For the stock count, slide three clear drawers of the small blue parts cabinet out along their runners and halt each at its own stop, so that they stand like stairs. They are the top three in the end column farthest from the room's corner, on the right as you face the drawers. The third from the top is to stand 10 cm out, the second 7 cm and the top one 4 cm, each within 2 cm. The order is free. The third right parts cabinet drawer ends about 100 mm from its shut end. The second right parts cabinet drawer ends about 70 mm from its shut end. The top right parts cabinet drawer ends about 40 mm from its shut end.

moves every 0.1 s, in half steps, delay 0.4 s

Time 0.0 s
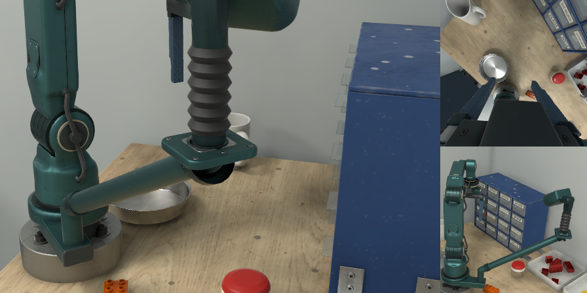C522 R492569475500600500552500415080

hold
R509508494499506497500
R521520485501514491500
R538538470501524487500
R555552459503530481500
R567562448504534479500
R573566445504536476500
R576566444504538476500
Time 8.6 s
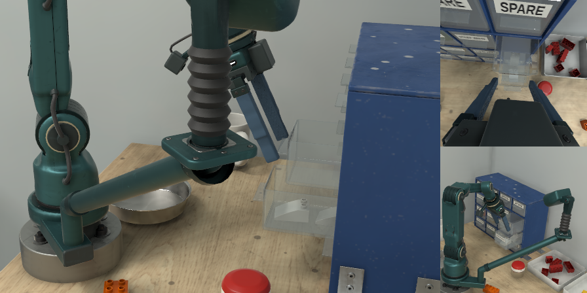C522 R523582452543590490476501403070

R555416485
R578442479
R585472479
R577490480498500499500
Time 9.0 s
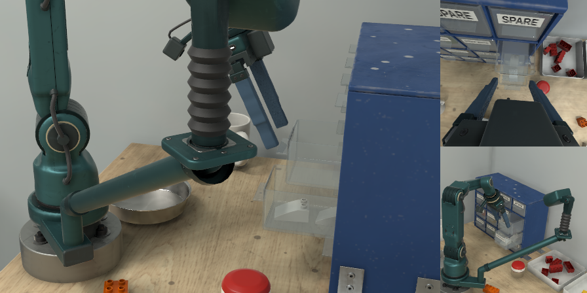C522 R523574452543590490476501403070

R559498486
R541500488
R523500494
hold
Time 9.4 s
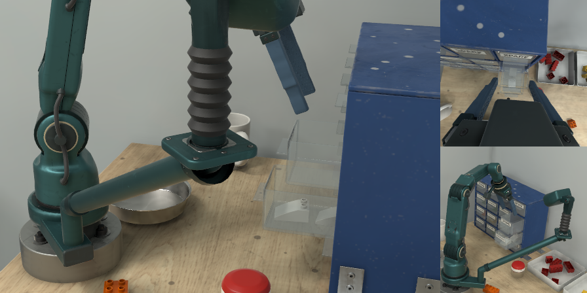C522 R535564449541591490477500403070

hold
hold
hold
R500500500500500500478
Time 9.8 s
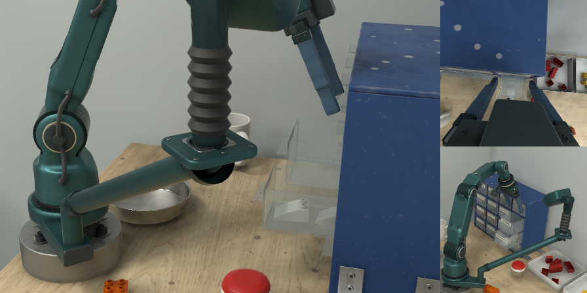C522 R541564447542590490477499403070

hold
hold
hold
R493500500
R481500504
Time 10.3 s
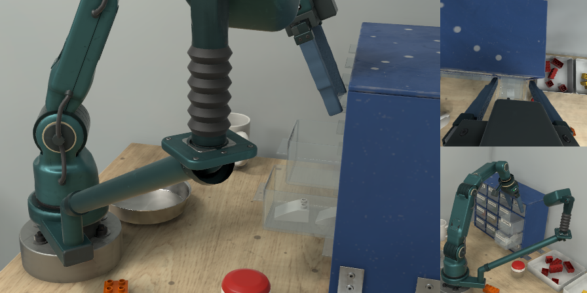C522 R541564447542590490477500403055

R461500508500500500490
R445500512
R442500513
R456500510
R475500505499500502515
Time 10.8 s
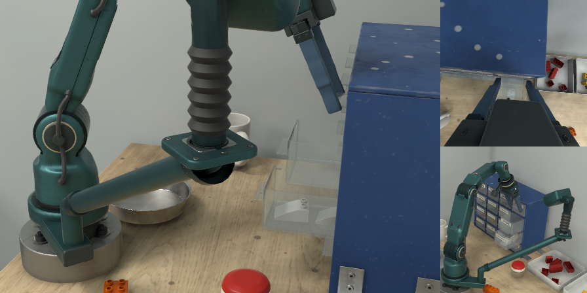C522 R540564448542590490477500403055

hold
hold
hold
hold
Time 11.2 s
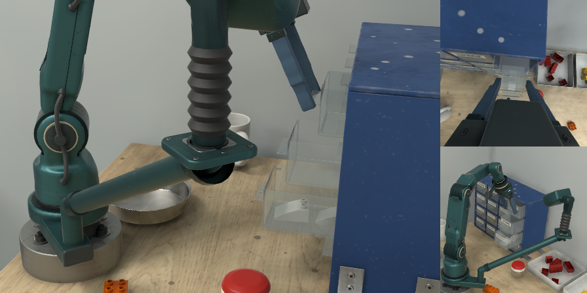C522 R532564450543590490477500403056

hold
R466482509500500500510
R434464517
R413444520
R417438518
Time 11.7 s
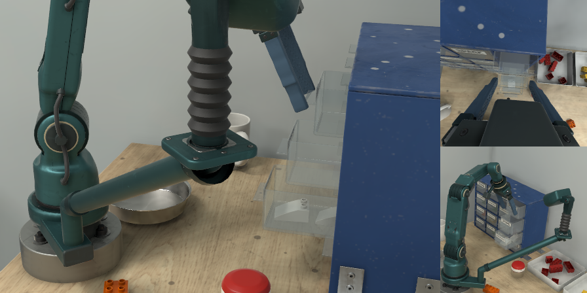C522 R531564450542590489477499403070

R442452513
R467474507502500501500
hold
hold
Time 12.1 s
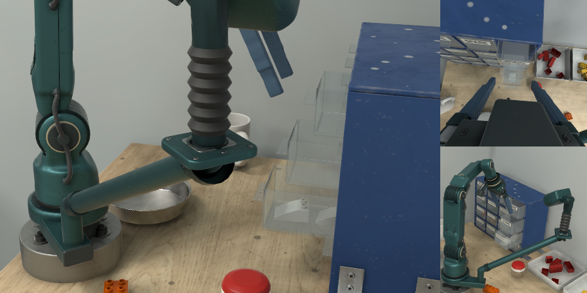C522 R520557452543590489477499403080

hold
hold
hold
hold
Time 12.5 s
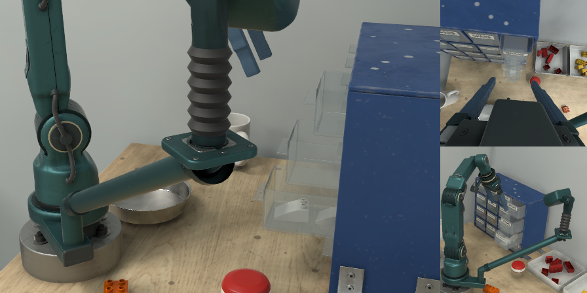C522 R516554453542590490477500403080

hold
hold
hold
hold
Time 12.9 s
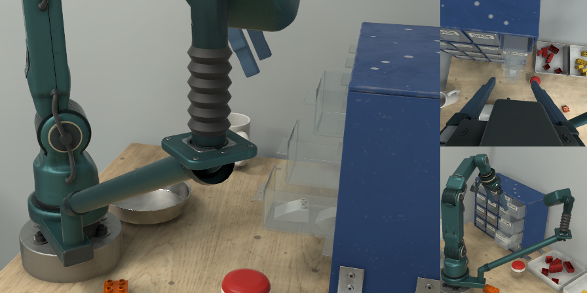C522 R516554453542590490477500403080

hold
hold
hold
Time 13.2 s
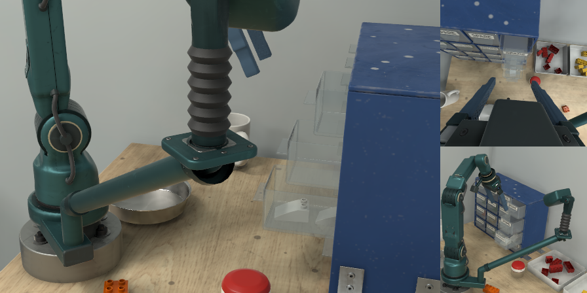C522 R516554453542590490477500403080

hold
hold
hold
hold
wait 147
done
